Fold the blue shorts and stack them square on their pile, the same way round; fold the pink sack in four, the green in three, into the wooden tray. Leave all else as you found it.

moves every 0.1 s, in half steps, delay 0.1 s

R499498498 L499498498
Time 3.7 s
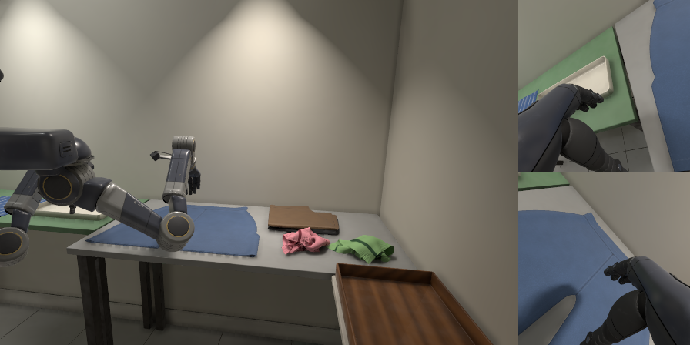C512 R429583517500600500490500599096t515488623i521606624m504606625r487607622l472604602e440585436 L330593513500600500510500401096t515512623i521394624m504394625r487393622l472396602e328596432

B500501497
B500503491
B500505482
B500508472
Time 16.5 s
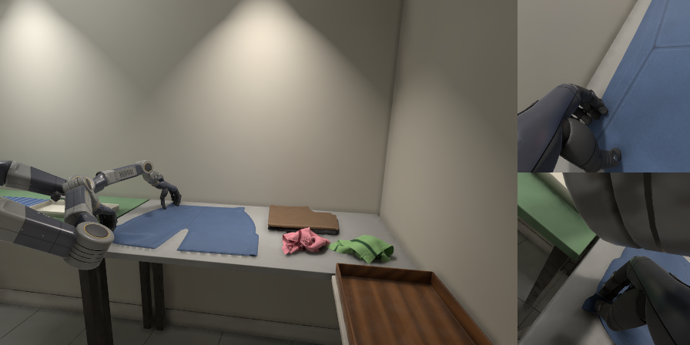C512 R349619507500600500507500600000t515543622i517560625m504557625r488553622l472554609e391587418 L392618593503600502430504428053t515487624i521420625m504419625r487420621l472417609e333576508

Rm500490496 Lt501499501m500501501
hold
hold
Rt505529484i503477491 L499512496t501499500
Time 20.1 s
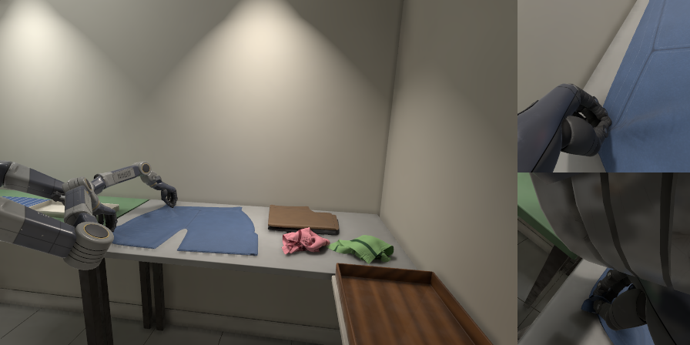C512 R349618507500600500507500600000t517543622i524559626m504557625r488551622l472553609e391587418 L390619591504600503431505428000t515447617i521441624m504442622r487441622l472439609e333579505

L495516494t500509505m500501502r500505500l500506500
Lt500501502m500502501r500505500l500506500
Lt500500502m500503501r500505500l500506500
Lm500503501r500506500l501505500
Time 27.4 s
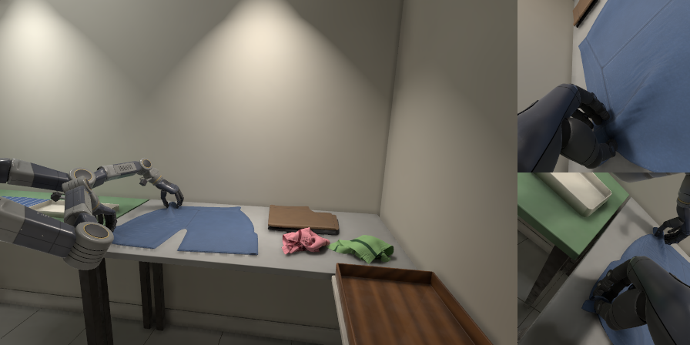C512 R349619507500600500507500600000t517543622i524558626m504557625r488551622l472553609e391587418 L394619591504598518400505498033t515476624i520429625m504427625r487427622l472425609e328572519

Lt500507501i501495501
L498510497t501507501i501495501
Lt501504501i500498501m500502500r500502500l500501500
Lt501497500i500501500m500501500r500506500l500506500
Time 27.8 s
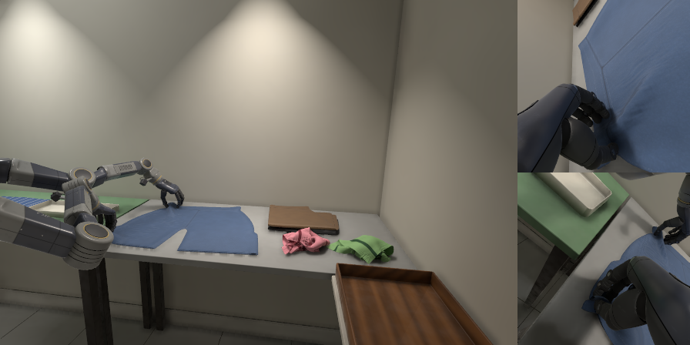C512 R349619507500600500507500600000t516543622i524558626m504557625r488551622l472553609e391587418 L394618592504598518400504498038t514480624i521427625m504426625r488426622l472424609e328572519

Lt501491499i500504500m500502500
Lt502486497i500506499m500502499r500504500
Lt502487497m500503499r500502500
L498510497t502485496i500510498m500505499r500502500l501502500
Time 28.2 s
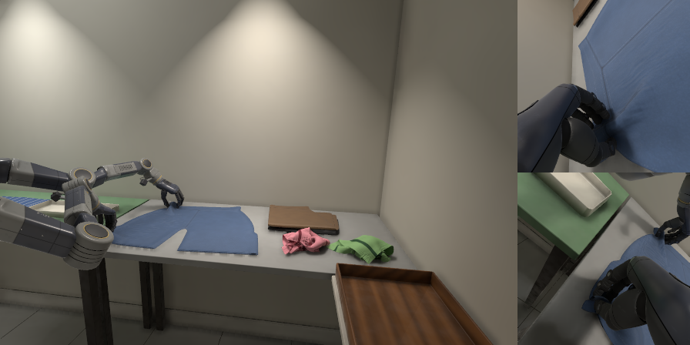C512 R349619507500600500507500600000t517543622i524558626m504557625r488551622l472553609e391587418 L394619591504598518400505498023t516468622i521430625m504429624r488432622l472430609e328572519

L498510497t501489497i500509498r500502500
L499510498t502483494i500513497m501506499r500503500l500503500
Lt501487495i500512497m501506498r500503500l500503500
L496508498t501488495i500511497m500506498r500503500l500503500
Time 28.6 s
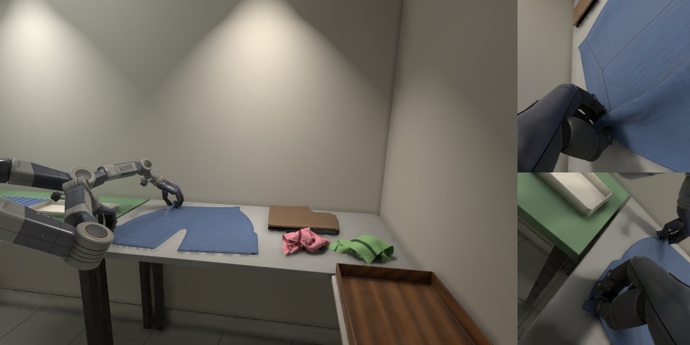C512 R349619507500600500507500600000t517543622i524558626m504557625r488551622l472553609e391587418 L395619591504598518400505498004t517455619i521437623m504435623r488435622l472433609e328572519

L498510497t501488495i500512497m500506499r500503500l500503500
Lt502484492i500515496m500507499
L498510497t502482491i499515495m500507498r500503500l500503500
L499512498t502481490i499517494m500508497r500503500l500503500
Lt502480490i499517495
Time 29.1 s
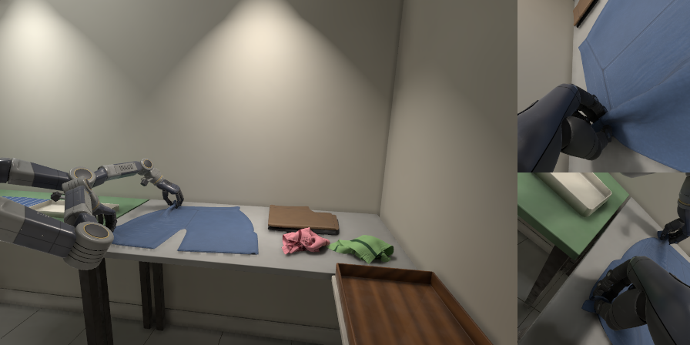C512 R349619507500600500507500600000t517543622i524558626m504557625r488551622l472553609e391587418 L395619591504598518400505498002t517455619i520438624m504437624r488439622l472437609e328571519

L499510498r500502500l500502500
Lt502479489i500518494m501508497
L499512498m501509497r500502500l500502500
L500512497
L500514497t502478489
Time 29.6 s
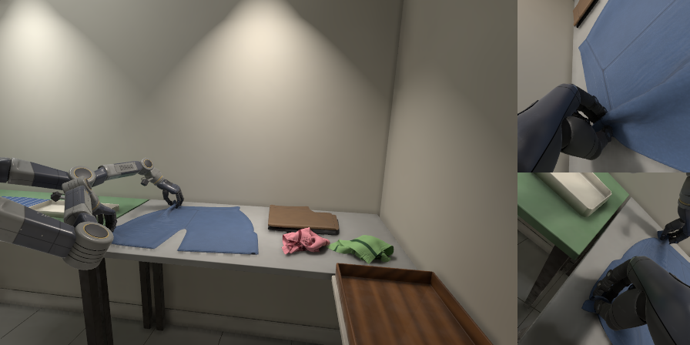C512 R349619507500600500507500600000t517543622i524558626m504557625r488551622l472553609e391587418 L395618592504598518400505498001t517455620i521439624m505439624r488442622l472440609e327571520

Lt502477488i499518493
L498512497r500501500
Lm500509496l500501500
Li499519493
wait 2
R504498499500500503500 L500508497500500503500r500501500
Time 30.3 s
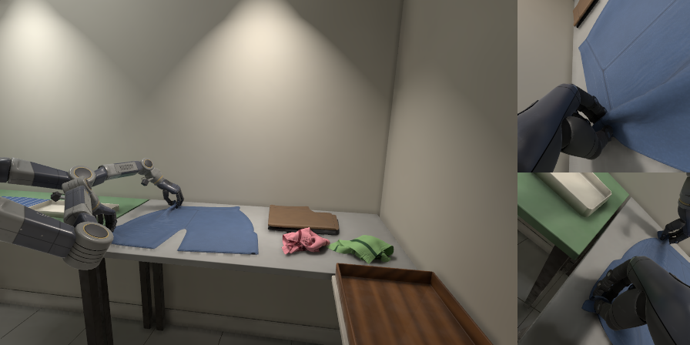C512 R349619507500600500507500600000t517543622i524558626m504557625r488551622l472553609e391587418 L396618592504598518400505498001t517455620i520439625m504439624r488442622l472441609e327571520

R509490499501500504500 L502504496
R516480501500500507500 L505498496501498502500
R520470500500500510500t504529484i495479491 L506492495502496503500m500509497
R524462499501500512500m501489495 L508484494502496503500t502477487i500520492
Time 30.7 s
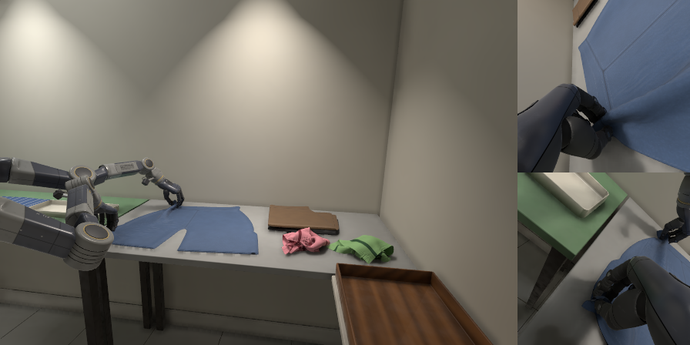C512 R352616507496600500507500600000t516544622i525558626m504557625r488551622l472553609e393586416 L396618592503598518400504497001t517455620i520438625m504439624r488443622l472441609e328570520

R530456498502500513500 L509476496503496500500t502476487m500509496r500501499l500501500
R533454498501500514500 L509474496503496500500
R533456498501500514500 L508476494503496500500t502476487i499521492m501509496r500501500
R535458497502500513500e513484488 L508478494503496500500
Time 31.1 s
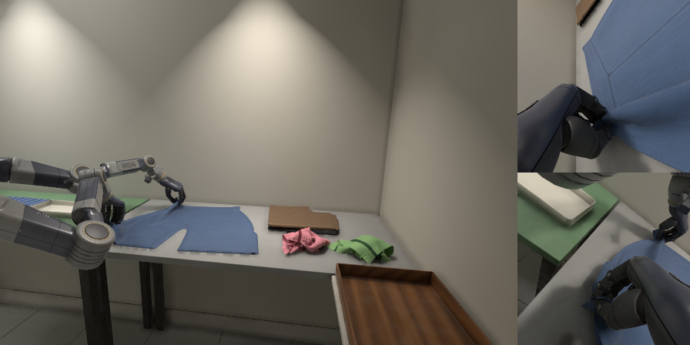C512 R358606507486599501507500600000t516544622i525558626m505557625r488551622l472553609e395583414 L399614591501598520400502494001t518455620i521438625m504440624r488444621l472442609e329568519

R536458496502500513500 L508480497501494502500
R536458496501500514500 L506482498
R536460496501500514500 L503482498503496500500t502475487m500510496
R536462496501500512500 L504484495503496500500r500501500
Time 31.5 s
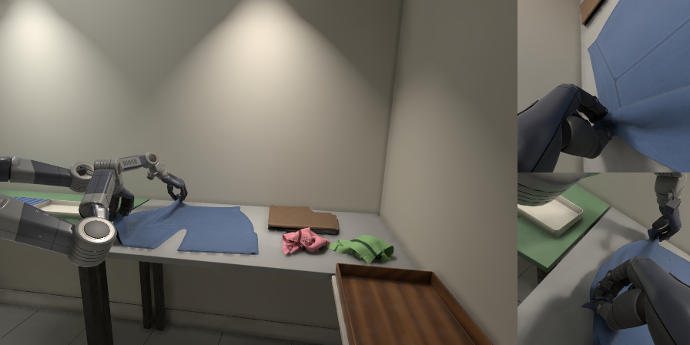C512 R366597507475597501507500600000t516544622i525558626m505557625r488551622l472553609e397580412 L401610591500598521400502491001t518455620i522438625m505440625r488444622l472442609e330566518

R538462494501500512500 L505484494503496500500l501501500
R540462493501500512500 L505484496503496500500t502475486i498522491
R541462495501500512500 L503486498501496502500i498523491r500501500l500501500
R541462495501500512500 L503486498501496502500l500501500
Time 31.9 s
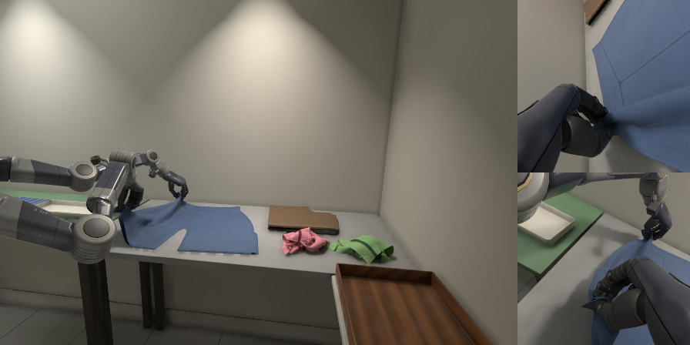C512 R374589506466594502507500600000t516544622i525558626m505557625r488551622l472553609e399577411 L402607591498597523401501488000t518454621i521438626m504440625r488445622l473443609e331565518

R540464493500500510500 L503486498
R541464495501500509500t504530484 L504488495502496499500t502474486m501511496
R542466494501500512500e507478500 L503486498
R542468494501500512500e508474501 L505488496501496502500r500501500
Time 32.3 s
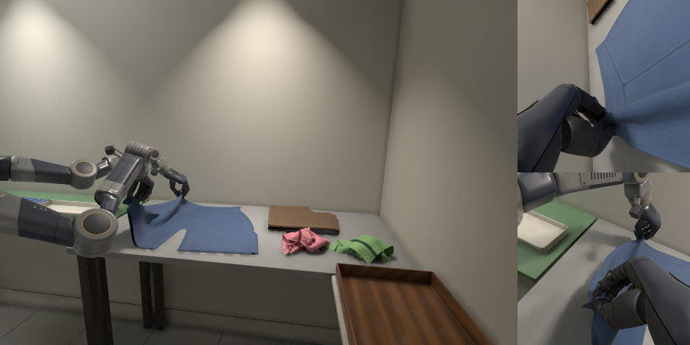C512 R383581506459591503507500600000t516544622i525558626m505557625r488551622l472553609e400573411 L404604591498597523401501485000t517455621i520438626m504441625r488445622l473444609e331563518

R542468494500502510500t504530483i495478490m500488495r500499499 L503486498501496502500t502474485i499524491m500511495l500501500
R542468494500502510500l500499500 L502488496501496502500
R542470494503500510500r500499500 L503488498t503473485
R544470495503500510500i498477490 L505488496501498502500r500501500
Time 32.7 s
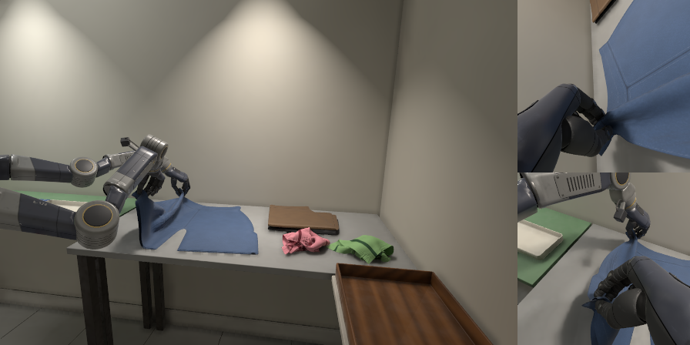C512 R393574505451587503507500600000t514544622i521559626m504557625r488550621l472552609e402569412 L405602591496597524402500482000t517454621i515438626m504442625r488446622l472445609e331560519

R545470494500500510500 L503488498503496500500m501510495
R545470494500500510500 L503490498l500501500
R545472494501500512500 L505488496500498500500
R545474494501500512500i497477490 L505488496500498500500i505525490
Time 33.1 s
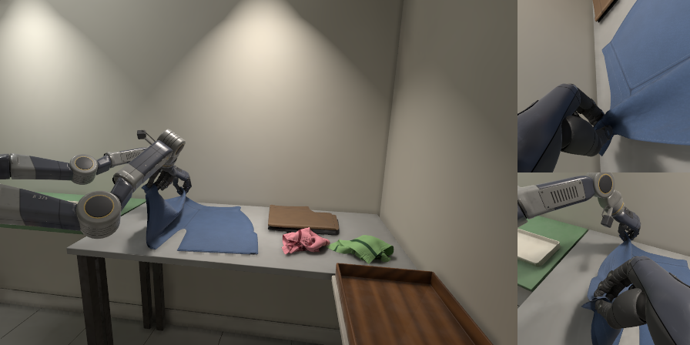C512 R403568504444583504507500600000t515544622i522558626m504557626r488550622l472552609e402562415 L407600591495597525402500481000t517454621i515438626m504442625r488447622l472445609e331557520

R545476494501500509500 L502490496501496502500
R539478496500500507500 L502490496
R532482494500500507500 L501492494
R524486495501500504500 L496494495502498499500
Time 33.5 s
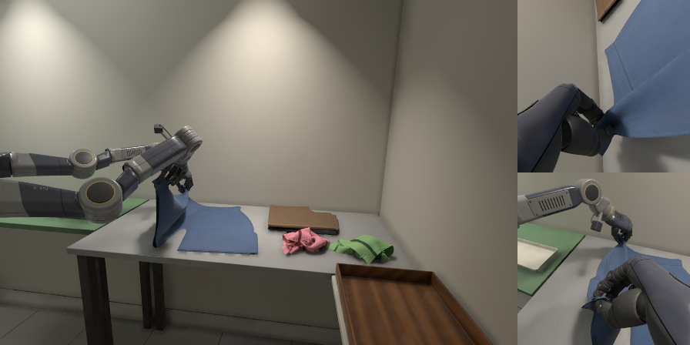C512 R413563503438578504507500600000t515544622i523558626m504557626r488550622l472552609e401554420 L409598591493597525402499479000t517454621i516438626m504442625r488447622l472446609e329553522

R516490495500500503500 L495496494
hold
hold
hold
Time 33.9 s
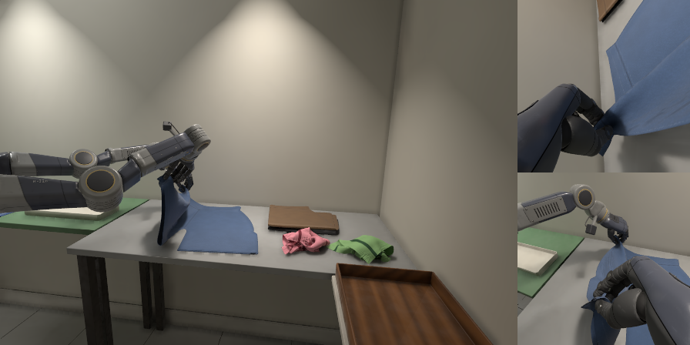C512 R416561503436577504507500600000t515544622i523558626m504557626r488550622l472552609e401551421 L409598591493596525402499478000t517454621i516438626m504442625r488447622l472446609e330554521

hold
hold
hold
hold
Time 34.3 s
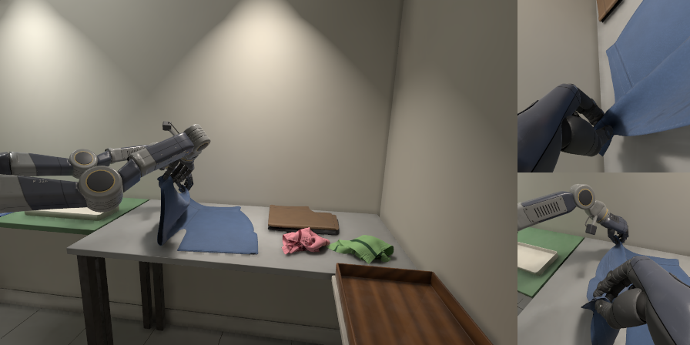C512 R416561503436577504507501600000t515544622i523558626m504557626r488550622l472552609e401551421 L409598591493597525402499478000t517454621i516438626m504442625r488447622l472446609e330554521

R495498496
hold
R496500498501500502500
R496500498
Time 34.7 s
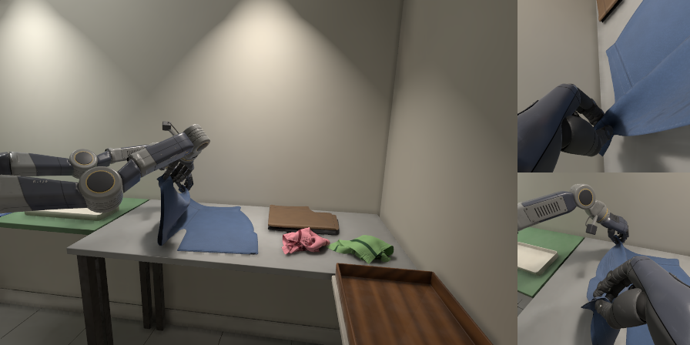C512 R416561503436577504507500600000t515544622i523558626m504557626r488550622l472552609e401551421 L409598591493597525402499478000t517454621i516438626m504442625r488447622l472446609e330554521

hold
hold
R498498497
B501499500
B507494500
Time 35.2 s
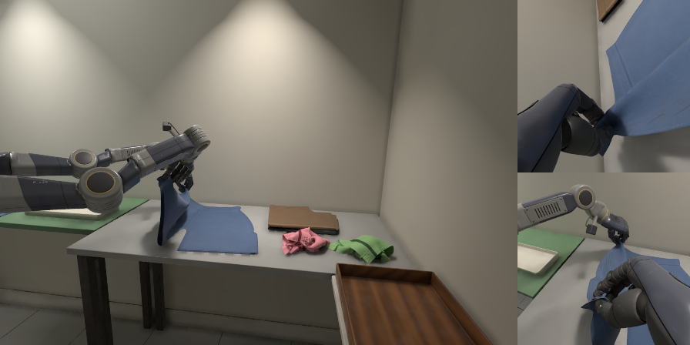C512 R416561503436576504507500600000t515544622i523558626m504557626r488550622l472552609e401552421 L409598591493597525402499478000t517454621i516438626m504442625r488447622l472446609e331554521

B518484500
L502500496 B529474501
B537466501
B541463500
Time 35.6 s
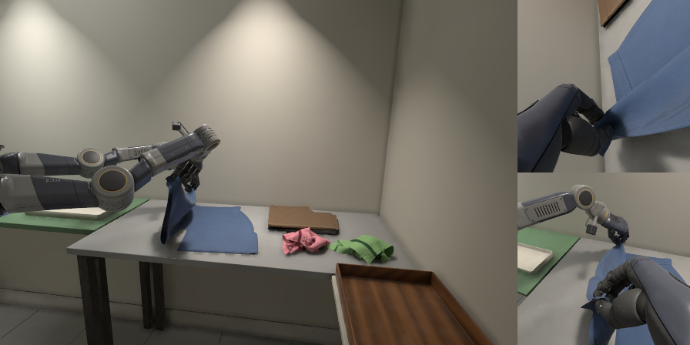C512 R430561502436576504507500600000t515544622i523558626m504557626r488550622l472552609e416551420 L423598589494597525403499478000t517454621i516438626m504442625r488447622l472446609e345553520

B541463500
B536468500
B528475501
B517485500
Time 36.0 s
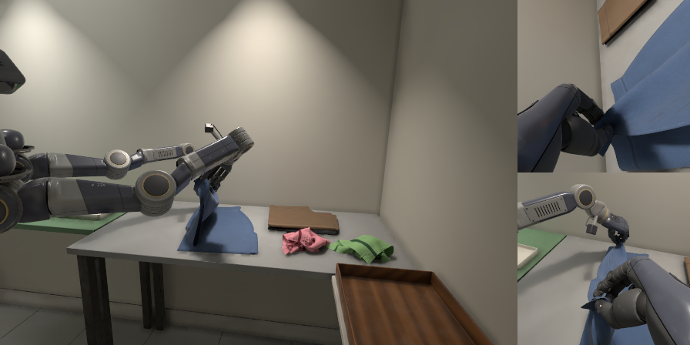C512 R453562499435576504507500600000t515544622i523558626m504557626r488550622l472552609e437552417 L446598587493596525403499478000t517454621i516438626m504442625r488447622l472446609e366554517

hold
hold
hold
hold
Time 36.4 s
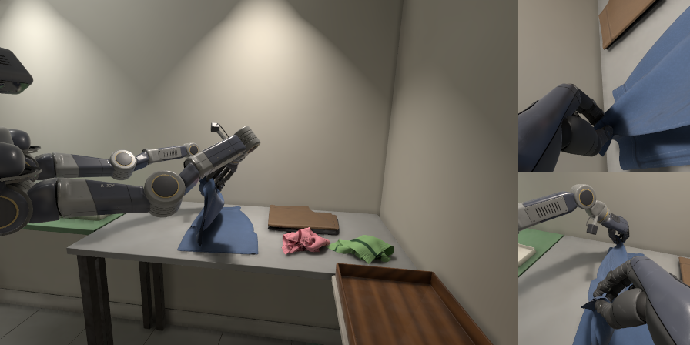C512 R453561499436577504507500600000t515544622i523558626m504557626r488550622l472552609e439552417 L446597587494597525403500478000t517454621i516438626m504442625r488447622l472446609e368554517

hold
hold
hold
hold
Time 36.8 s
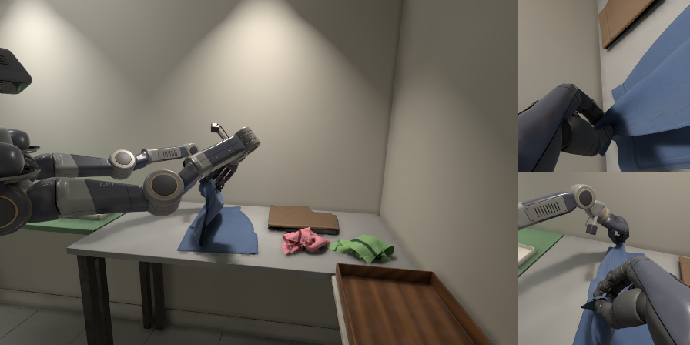C512 R454561499435576504507500600000t515544622i523558626m504557626r488550622l472552609e439551417 L447598587493596525403499478000t517454621i516438626m504442625r488447622l472446609e368553517

hold
hold
hold
hold
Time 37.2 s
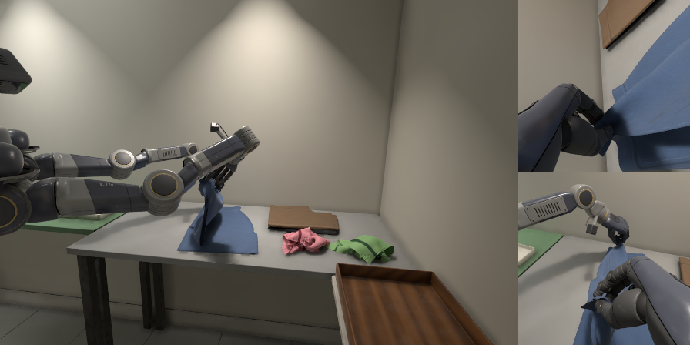C512 R454561499436576504507500600000t515544622i523558626m504557626r488550622l472552609e439552417 L447598587493597525403499478000t517454621i516438626m504442625r488447622l472446609e368553517

hold
R493498498
L492498496 B501499500
R493498498 L489498495 B502498500
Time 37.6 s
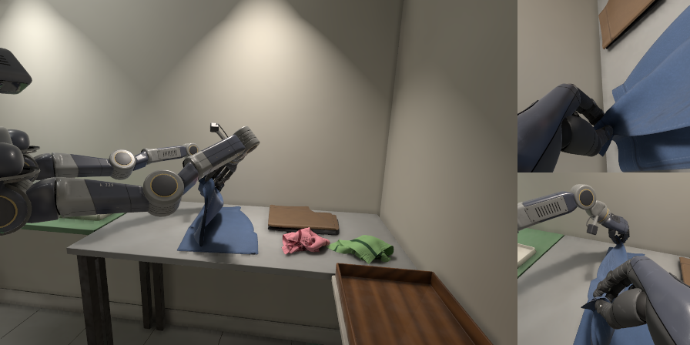C512 R454561499436576504507500600000t515544622i523558626m504557626r488550622l472552609e439552417 L447598587494596525403499478000t517454621i516438626m504442625r488447622l472446609e369554517

R492498496 L488498494 B503497501
R489500495 L488498494 B504497501
R486498498 L486498495 B505496501
R484498499 L485498496 B505495501
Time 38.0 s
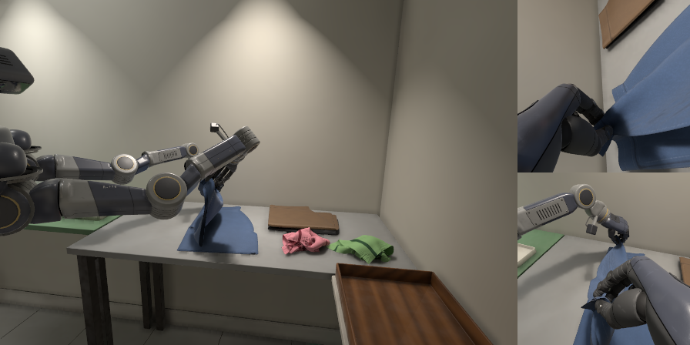C512 R454561499436576504506500600000t515544622i523558626m504557626r488550622l472552609e442554416 L447598587493596525403499478000t517454621i516438626m504442625r488447622l472446609e372558514

R483498497 L483500497 B506495501
R482498496 L482498496 B507495501
R479498495500502500500 L480498497500502500500 B507494501
R478500497 L479498498 B508493502
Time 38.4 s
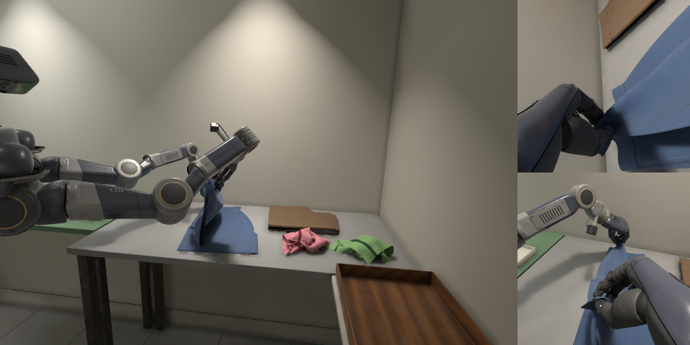C512 R454561499436576504507500600000t515544622i523558626m504557626r488550622l472552609e446557414 L446598587494597525402499478000t517454621i516438626m504442625r488447622l472446609e377562511

R478498497 L478498497 B509492502
R476498498 L478498497 B509491502
R475500496 L478498497 B509491502
R472498496 L475498496 B510491502
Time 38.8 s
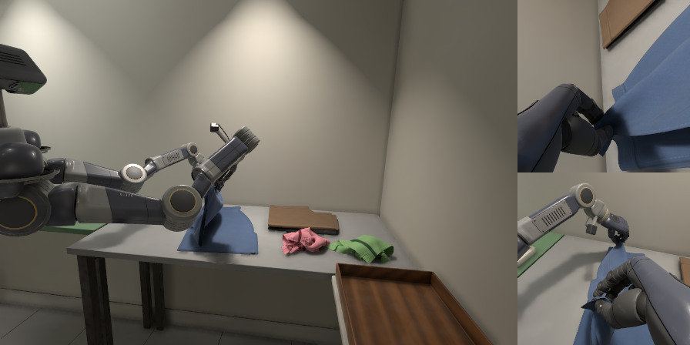C512 R454561499436576504506500600000t515544622i523558626m504557626r488550622l472552609e452561413 L446598586494597525403499477000t517454621i516438626m504442625r488447622l472446609e382566508

R470498497 L473498497 B511491502
R472498498500502500500 L473500497500502500500 B511490502
R472498498 L473498497 B512490502
R469498495 L472498496 B512490502
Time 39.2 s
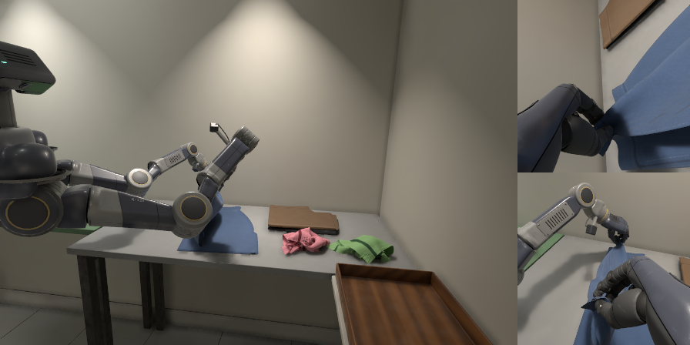C512 R454561499436576504507500600000t515544622i523558626m504557626r488550622l472552609e458564411 L446598586494597525403500478000t517454621i516438626m504442625r488447622l472446609e388570506

R469498495 L472498498 B512489502
R469500498 L470498500 B512489502
R468498496e500508493 L470498497 B513489503
R468498496500502500500 L470498497500502500500 B513489503
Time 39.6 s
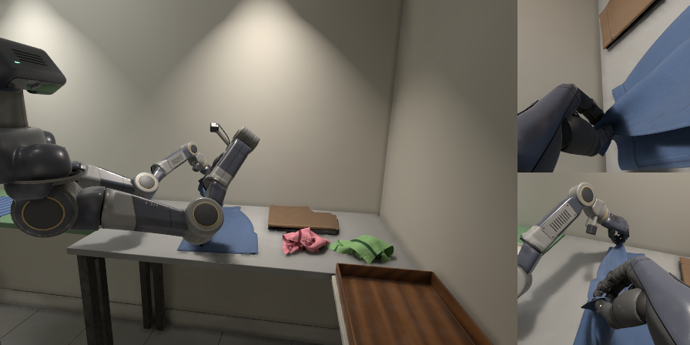C512 R454561499436577504506500600000t515544622i523558626m504557626r488550622l472552609e465567410 L446597586494596526403500477000t517454621i516438626m504442625r488447622l472446609e394573505

R468500496 L469500498 B513489502
R468500496 L470498497 B512489502
R468498496 L470498497 B512489502
R468498496 L472498498501502502500 B513489503
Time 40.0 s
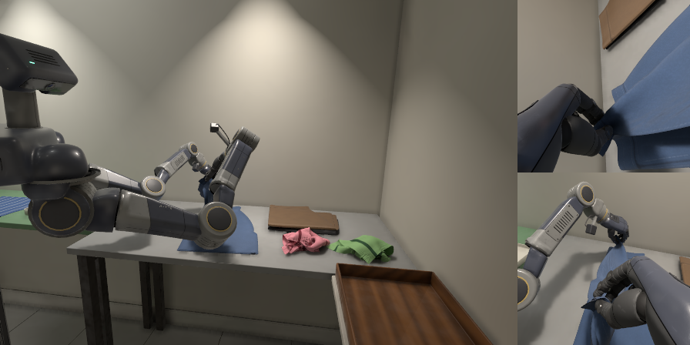C512 R454561499436577504506500600000t515544622i523558626m504557626r488550622l472552609e472569410 L446598586494596526403500477000t517454621i516438626m504442625r488447622l472446609e400576503

R469498498500502500500 L472498498 B513489503
R470498500 L473498500 B512489502
R469498498 L473498497e500502500 B512489502
R469498495 L472496496e502500499 B512489502
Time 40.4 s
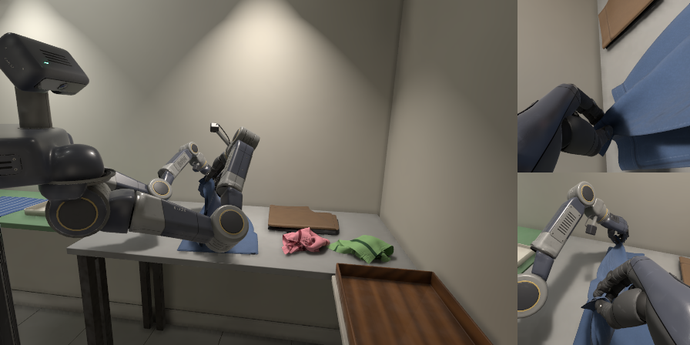C512 R454561499436577504507500600000t515544622i523558626m504557626r488550622l472552609e479571410 L446597586493596526403499478000t517454621i516438626m504442625r488447622l472446609e406578503

R470498497 L472498496 B512490502
R473498497500502500500 L476500498498502501500 B511491502
R473498497 L476500498 B510491502
R473498497 L474498499 B510491502
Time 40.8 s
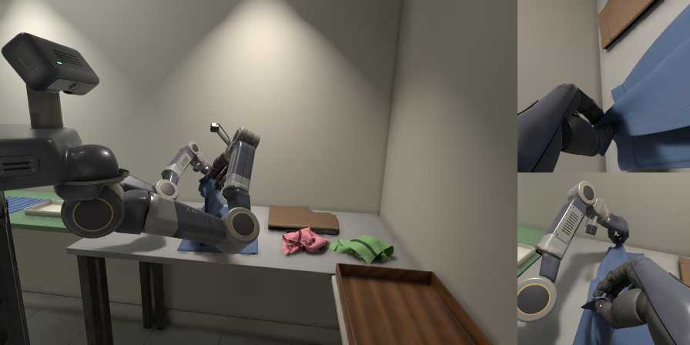C512 R454561499436576504507500600000t515544622i523558626m504557626r488550622l472552609e485573410 L447598586493597525402499478000t517454621i516438626m504442625r488447622l472446609e412579503

R475498496 L476496498 B510491502
R478500497 L479498498 B509492502
R479500498e500500500 L482500499 B508493502
R479498498e502498499 L482498499 B508494502
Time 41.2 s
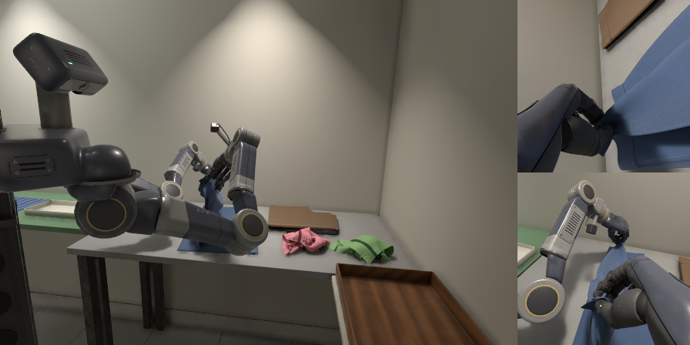C512 R454562499436576504506500600000t515544622i523558626m504557626r488550622l472552609e490573411 L447598586493596525403499477000t517454621i516438626m504442625r488447622l472446609e416580503

R480496497 L482498499 B507494501
R483498497500502500500 L484500499500502500500 B506494501
R485498496 L488498497 B505495501
R488498497 L488496497 B505496501
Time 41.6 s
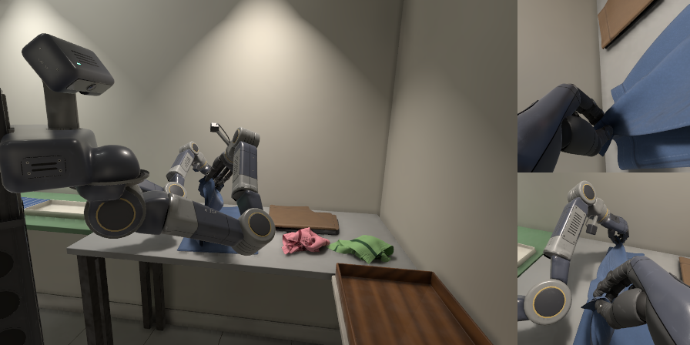C512 R454561499436576504507500600000t515544622i523558626m504557626r488550622l472552609e494573411 L446598586493596525403499478000t517454621i516438626m504442625r488447622l472446609e419581503

R489500498 L489498498 B504496501
R489500498 L492500499 B503497501
L495498496 B503498500
R495498496 L496496498
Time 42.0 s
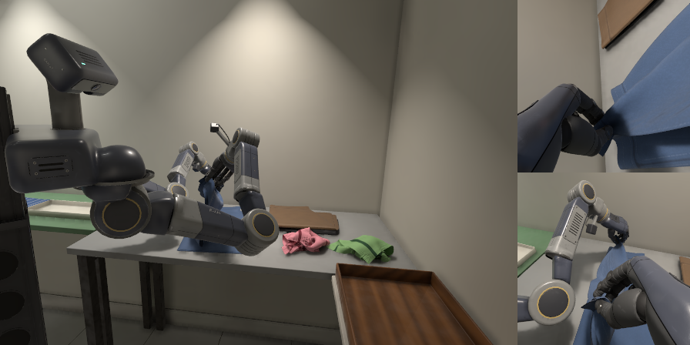C512 R454561499436577504507500600000t515544622i523558626m504557626r488550622l472552609e496574412 L447598586493597525403499478000t517454621i516438626m504442625r488447622l472446609e420582503

R496498498 L497498500
hold
hold
hold
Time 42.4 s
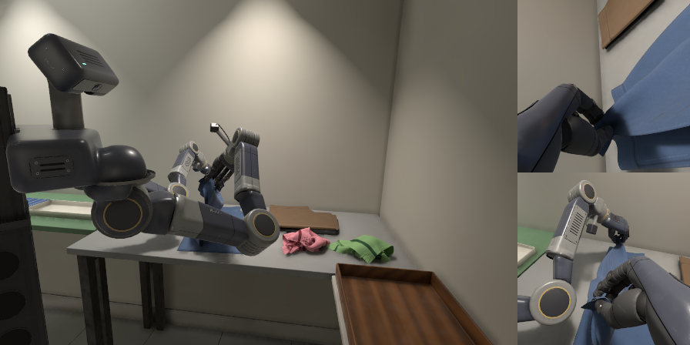C512 R454561499436577504507500600000t515544622i523558626m504557626r488550622l472552609e496574412 L446598586493597525403499478000t517454621i516438626m504442625r488447622l472446609e420581504

hold
hold
hold
hold
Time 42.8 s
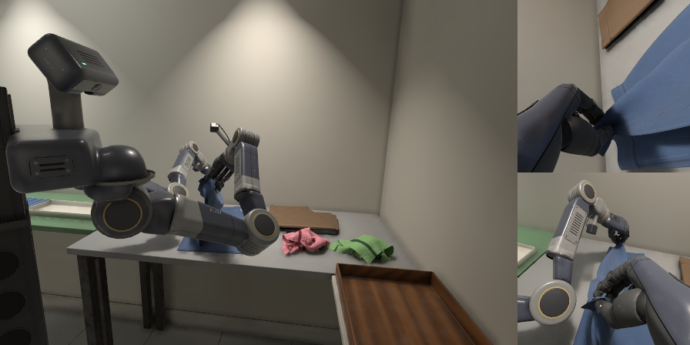C512 R454561499436576504507500600000t515544622i523558626m504557626r488550622l472552609e496574412 L446598586493597525403499478000t517454621i516438626m504442625r488447622l472446609e420581504

hold
hold
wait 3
R499498498 L494496499499502498500
R497496500 L491494501498504497500
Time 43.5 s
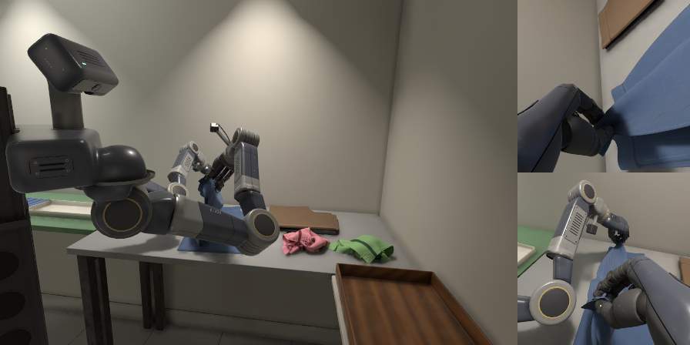C512 R454561499436576504507500600000t515544622i523558626m504557626r488550622l472552609e496574412 L446598586493597525402499478000t517454621i516438626m504442625r488447622l472446609e420581504

R496492501 L487492502495508494500
R496490501501500502500 L485490503494510492500
R494488502 L481490504493512490500
R490488503500500503500 L479488505491512491500
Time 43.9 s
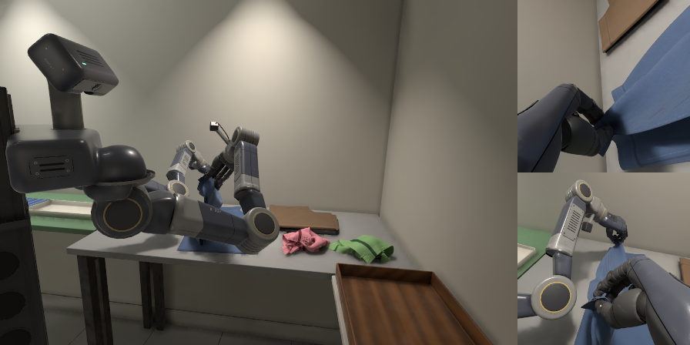C512 R453560500435576504507500600000t515544622i523558626m504557626r488550622l472552609e496573413 L443596587501598521401504485000t517454621i516438626m504442625r488447622l472446609e419579508

R485486503500500503500 L478486507490512490500
R484486505 L476488505490514490500
R482488503501500502500 L476490505491512491500
R481488501 L478490504491510491500
